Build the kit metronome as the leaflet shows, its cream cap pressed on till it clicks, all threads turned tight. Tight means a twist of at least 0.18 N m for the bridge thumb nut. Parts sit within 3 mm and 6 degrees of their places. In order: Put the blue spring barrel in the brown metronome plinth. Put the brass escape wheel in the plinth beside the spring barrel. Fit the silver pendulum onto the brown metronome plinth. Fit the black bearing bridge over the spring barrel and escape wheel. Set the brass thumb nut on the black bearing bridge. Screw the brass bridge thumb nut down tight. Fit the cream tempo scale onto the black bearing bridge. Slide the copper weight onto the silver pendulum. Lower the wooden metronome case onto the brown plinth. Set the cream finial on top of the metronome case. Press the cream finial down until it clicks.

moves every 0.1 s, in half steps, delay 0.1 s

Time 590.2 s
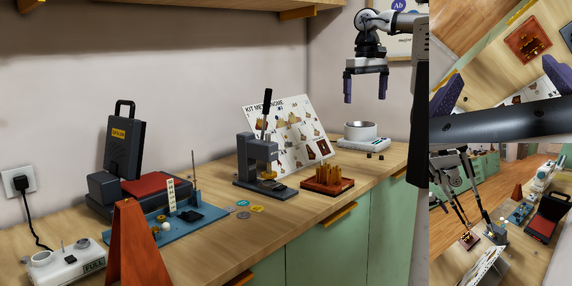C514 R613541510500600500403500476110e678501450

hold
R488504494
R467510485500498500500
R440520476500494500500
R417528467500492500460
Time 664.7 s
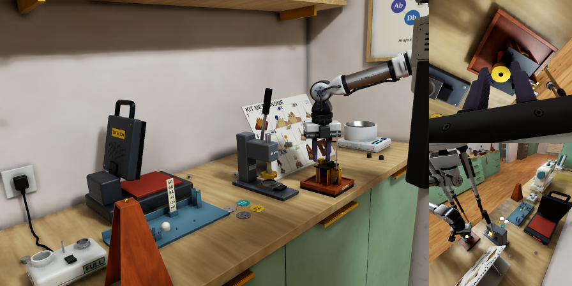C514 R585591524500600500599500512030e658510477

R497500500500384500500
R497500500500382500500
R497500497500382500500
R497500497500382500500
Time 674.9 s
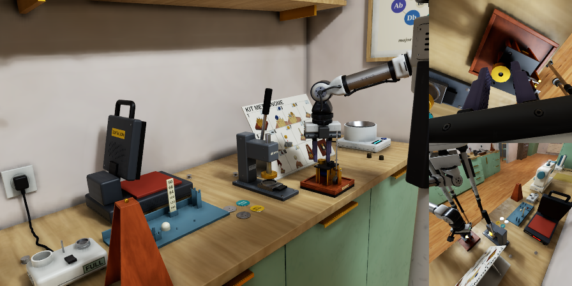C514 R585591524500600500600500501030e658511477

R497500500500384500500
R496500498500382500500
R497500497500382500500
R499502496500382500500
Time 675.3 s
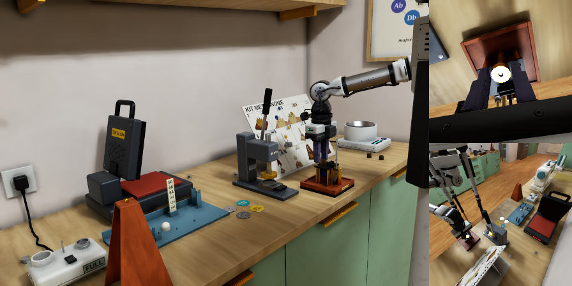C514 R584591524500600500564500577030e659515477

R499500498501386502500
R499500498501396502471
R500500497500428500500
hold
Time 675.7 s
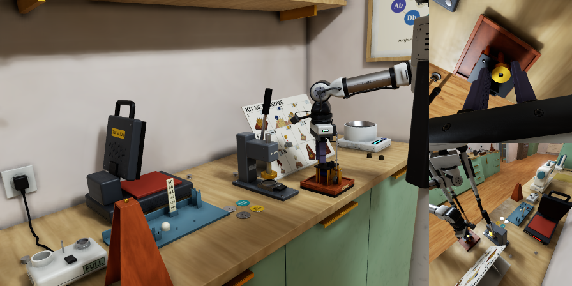C514 R584591523500600500491500600030e660518477

R501500502500522500500
R500500503500564500500
R501500502499594498500
R501500502499610498500
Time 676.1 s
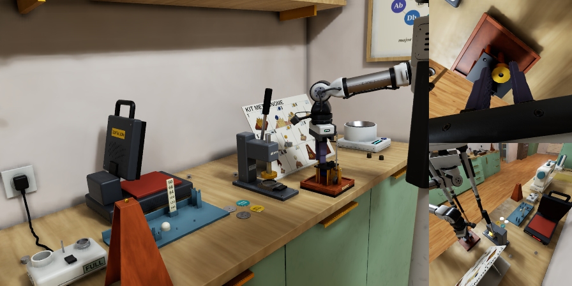C514 R584591523500600500506500600025e660518477

R501500502500616500500
R503500500500618500500
R503500500500618500500
R503500500499618498500
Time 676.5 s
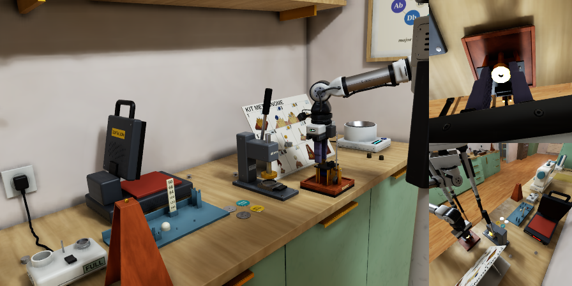C514 R584591524500600500578500562025e659514477

R504500499497614500500
R504500499500604500510
R502500499500572500505
R502500499500532500500
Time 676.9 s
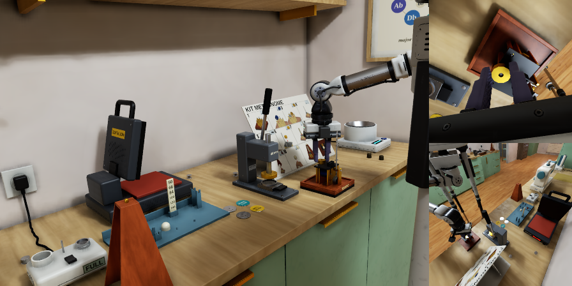C514 R585591524500600500599500484025e657509476

R499500498500480500500
R499500498500436500500
R497500500500404500500e508528504
R497500500500388500500
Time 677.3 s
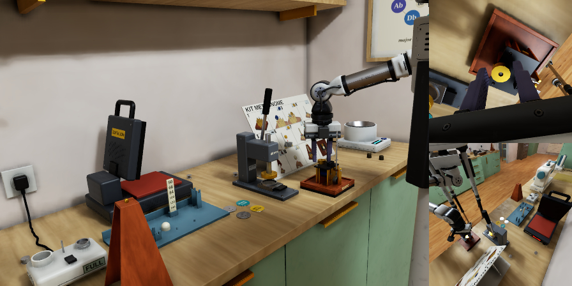C514 R585591524500600500600500492035e657509476

R497500500500384500500
R497500500500382500500
R497500500500382500500
R497500497500384500500
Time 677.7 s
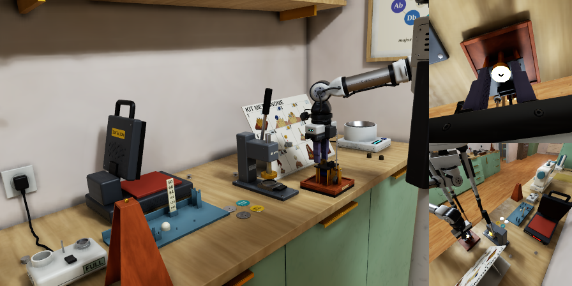C514 R584591524500600500564500577030e659516477

R499500496500386500500
R500500497500396500470
R502500499498428501500
R500500500498468501500
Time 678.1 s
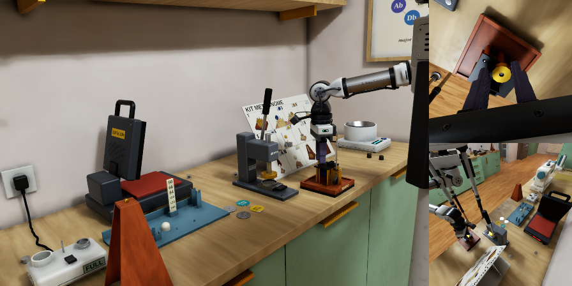C514 R584591523500600500491500600030e660519477

R498500501500520500500
R498500501500564500500
R500500503500596500500
R501500502500612500500
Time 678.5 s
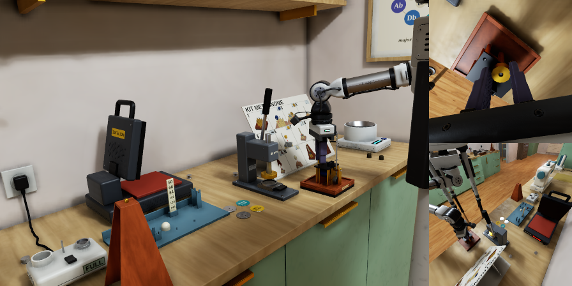C514 R584591523500600500506500600025e660518477

R501500502500616500500
R501500502499618498500
R501500502499618498500
R503500500500618500500
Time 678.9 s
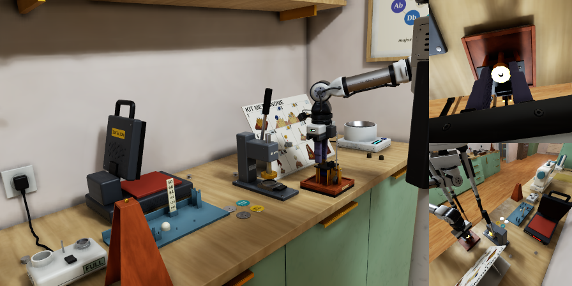C514 R584591524500600500585500553025e658513477

R503500500500614500500
R503500500499604498510
R503500500499572498505
R502500499500538500500
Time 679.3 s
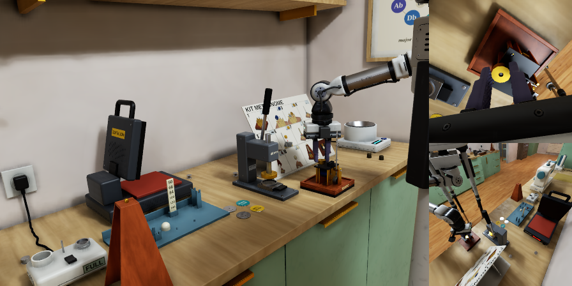C514 R585591524500600500599500484025e657509476

R500500500500514500500
hold
hold
hold
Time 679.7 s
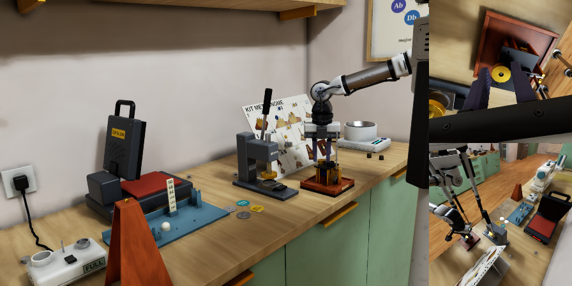C514 R585591524500600500595500468030e657508476

hold
hold
R500500500500466500500
R500500500500428500500
R497500500500402500500e508528504
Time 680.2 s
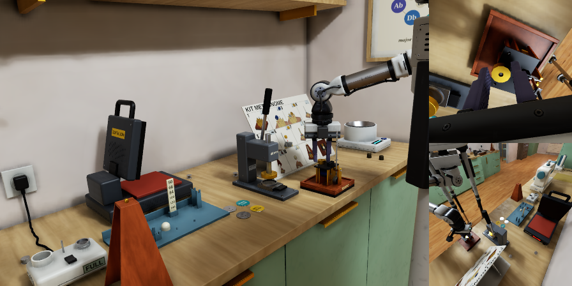C514 R585591524500600500599500484030e657509476

R497500500500390500500
R497500500501384502500
R496500498501382502500
R497500497500382500500
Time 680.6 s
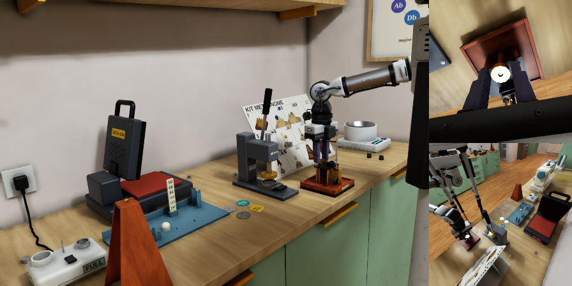C514 R584591524500600500572500569030e659515477

R497500497500382500500
R499500498500386500500
R500500497500396500470
R500500497500428500500
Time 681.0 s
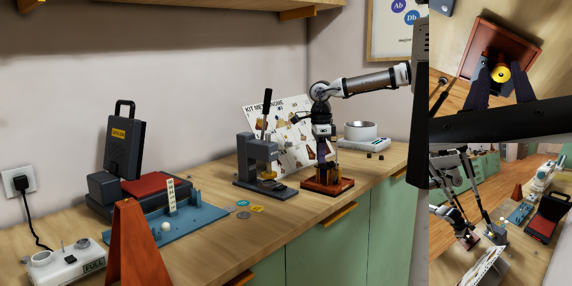C514 R584591523500600500507500600030e660518477

R500500500500468500500
R500500500500522500500
R500500503500566500500
R500500503500596500500
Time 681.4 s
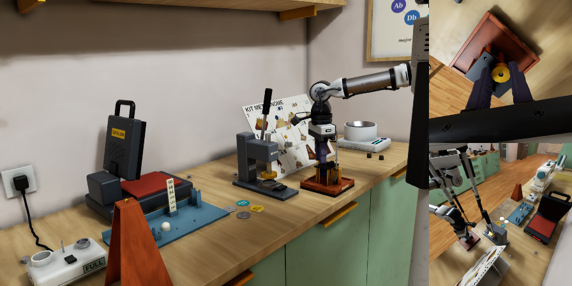C514 R584591523500600500498500600025e660519477

R501500502500610500500
R501500502500616500500
R501500502500618500500
R503500500500618500500
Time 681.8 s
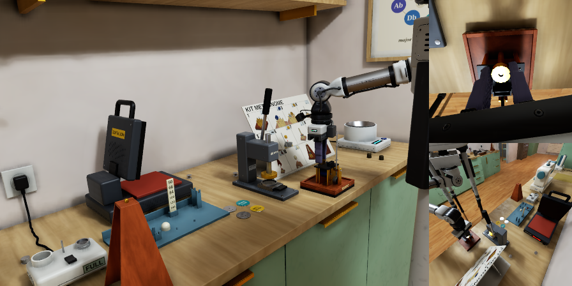C514 R584591524500600500578500562024e659514477

R503500500500618500500
R503500500499614498500
R503500500499606498510
R503500500500574500505
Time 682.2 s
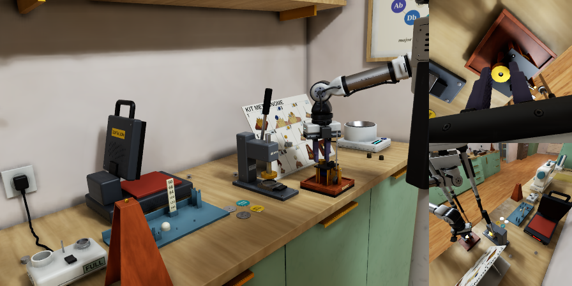C514 R585591524500600500599500485025e657510477

R502500499500540500500
R500500500500518500500
hold
hold
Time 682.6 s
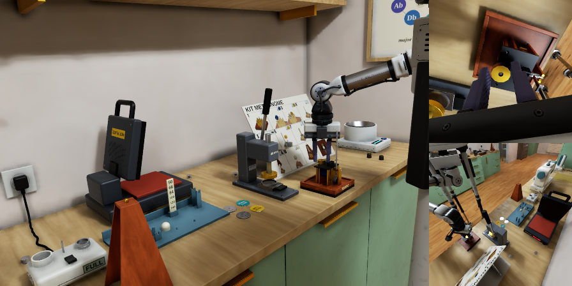C514 R585591524500600500594500467030e657508476

hold
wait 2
R500500500500458500500
R498500501500416500500
R497500500500394500500
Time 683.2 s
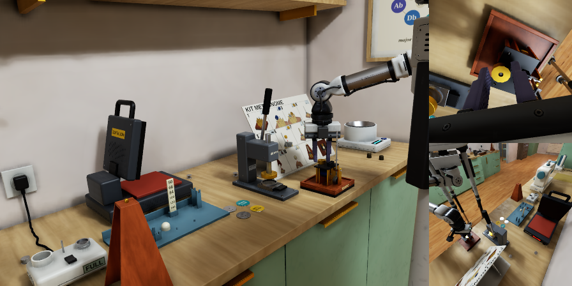C514 R585591524500600500599500487030e657509476

R497500500500394500470
R499500498500424500500
hold
R500500500500526500500
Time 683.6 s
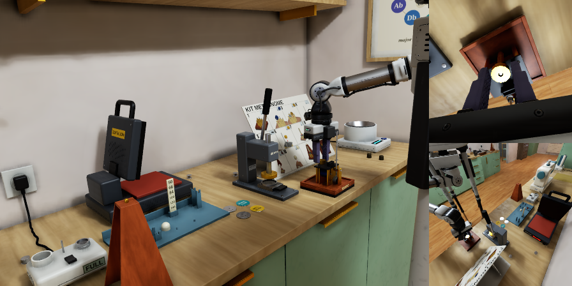C514 R584591524500600500588500548030e658513477

R501500502500574500500
R503500500500604500500
R503500500500610500504
R503500500500578500500e499490498
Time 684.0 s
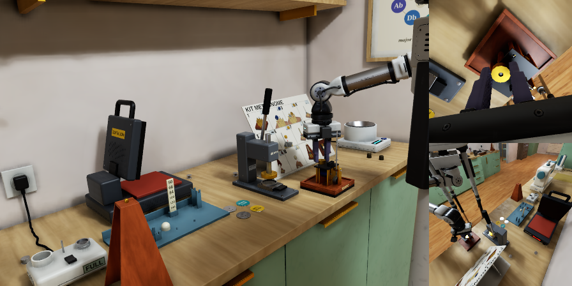C514 R585591524500600500599500486026e657509476

R503500500500542500500
R500500500
R500500500500504500500
hold
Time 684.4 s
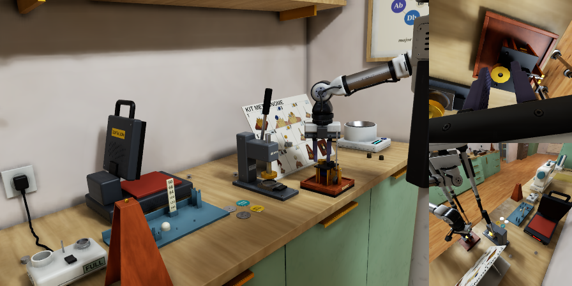C514 R585591524500600500595500468030e658509476

R500500500
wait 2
R500490500500488500500
R500480500500478500500
R500474500500470500500
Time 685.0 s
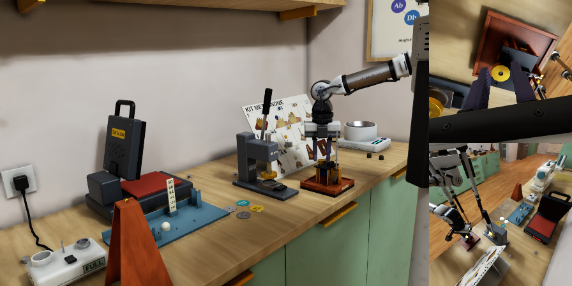C514 R585590524500600500596500473030e658509476

R498474501500468500500
R498472501500466500500
R500472500500466500500
R500476500500472500500
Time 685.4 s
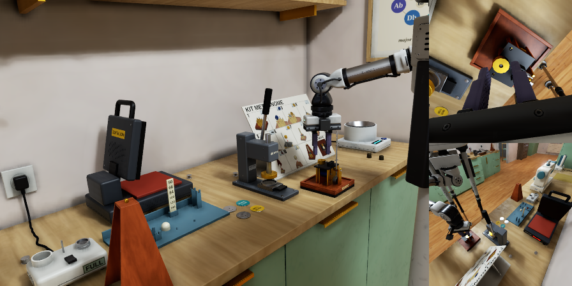C514 R585584524500600500600500497030e658508475

R500482500500478500500
R500490500500488500500
R500496500500496500500
hold
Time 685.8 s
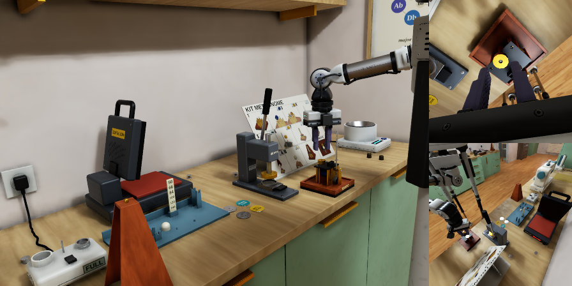C514 R585581524500600500599500511030e659507475

hold
R481486492505490503500
R461470480510476510500
R440450466516462513500
R423438459521454514508e505500496
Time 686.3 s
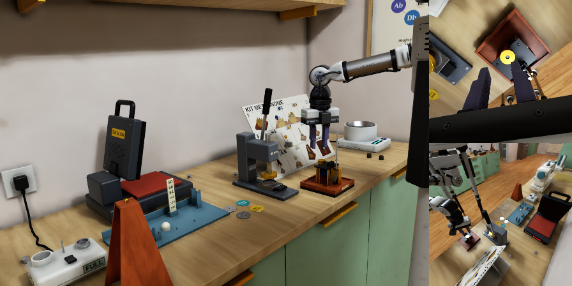C514 R581578522496600503598503519030e659506474

R411434456524446514500e498506504
R405438455526442513500
R403444460526440507500
R402454461525440503500
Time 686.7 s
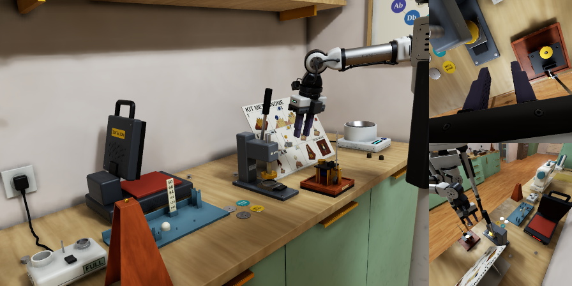C514 R560563512482597518580504560038e656504476

R401466466523440500500e444512539
R404478470520438497500e436530549
R406490475518438491500e424518546
R409498476518440488500e418504538
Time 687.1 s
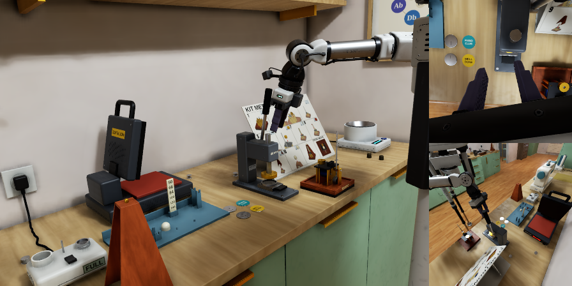C514 R539556505474594524545490589038e642507485

R410506477517440486500
R414512479514438486500
R420516480513438484500
R423518480513438484500
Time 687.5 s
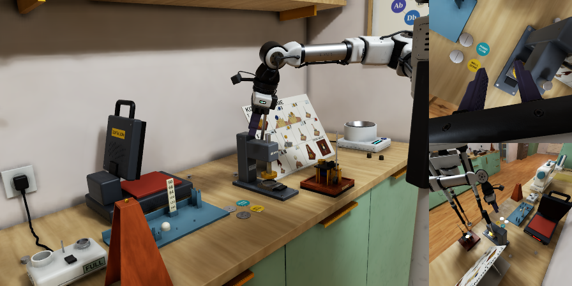C514 R522557501474594523505478597038e628507490

R425522480513438484500
R430522479512438483500
R434522481510438484500
R435522480509438482500
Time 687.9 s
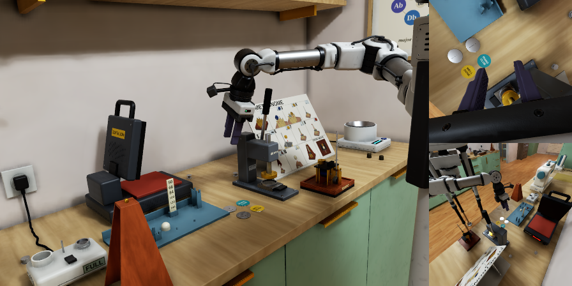C514 R504562496476595519453472584038e606509493

R437522479509436482500
R440522479507436484500
R441522481507438484500
R444520481506438485500
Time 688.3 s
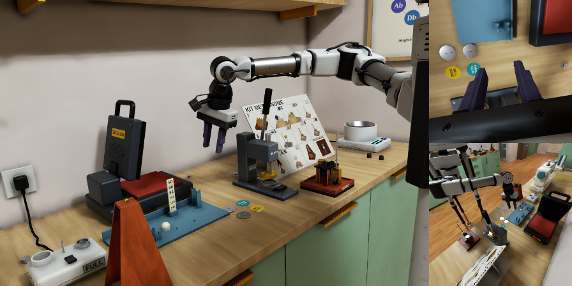C514 R491567492481597514417476551038e589513492

R445520480505436483500
R447522479503436485500
R448522477502436486500
R448522477502436486500
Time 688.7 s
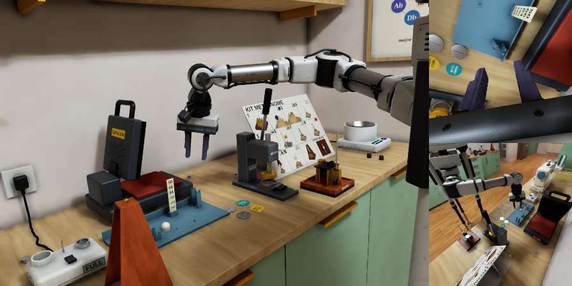C514 R479571487487599509401486507038e574517489

R450520479499436486500
R451520478499436486500
R455522479497438487500
R457522481497442490500
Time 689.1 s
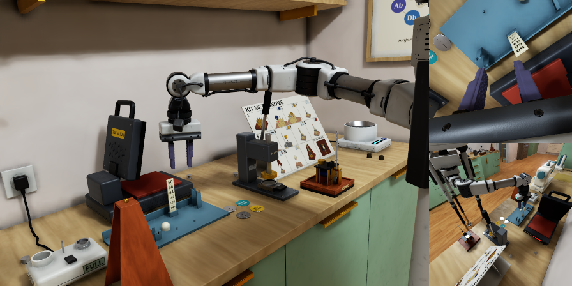C514 R468576483495600503408497460038e559521482

R466516486497454493500
R478510489498470494500
R491504495499484498500
R497502500
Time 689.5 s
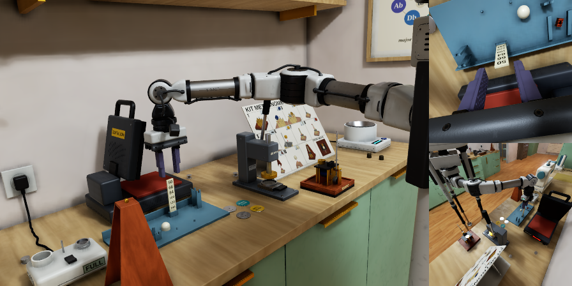C514 R462579480500600500424500435038e552524477

hold
hold
R500504500501502502500
R500510500503502500500
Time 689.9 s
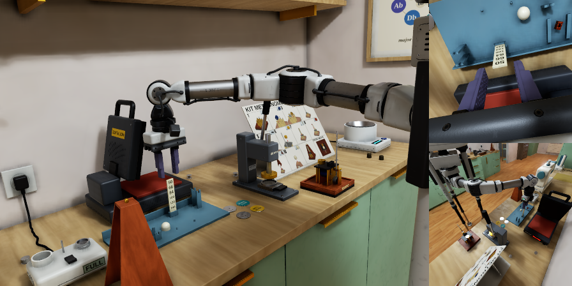C514 R462579480499600500424499434038e552524478

R500526500
R500540500
R502544499
R500538500
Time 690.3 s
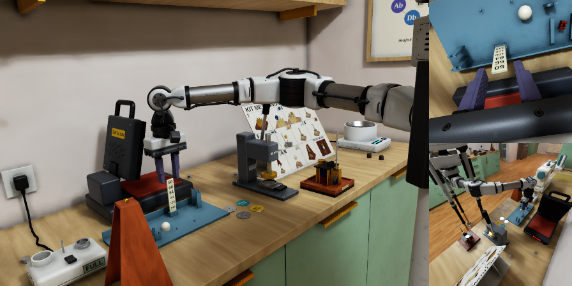C514 R462584480499600501424500435038e552526478

R500530500
R500522500
hold
R500502500
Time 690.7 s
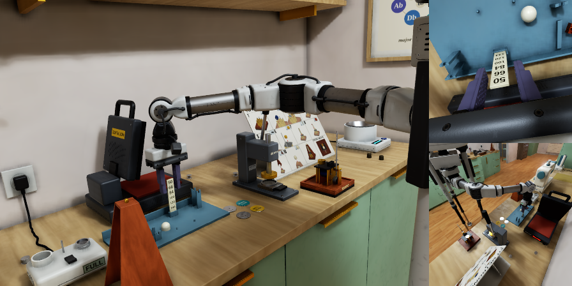C514 R462591480499600501424500435038e552529478

R500500500500500500463
hold
hold
hold
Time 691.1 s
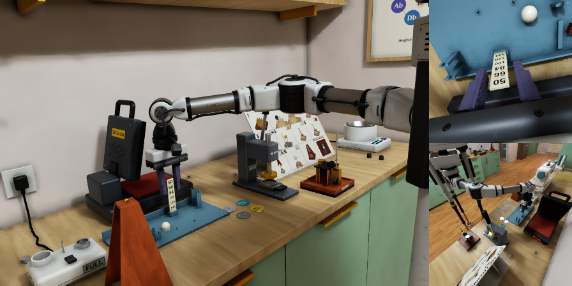C514 R462591480499600501424500435023e552530478

hold
hold
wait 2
R500488500
R500476500
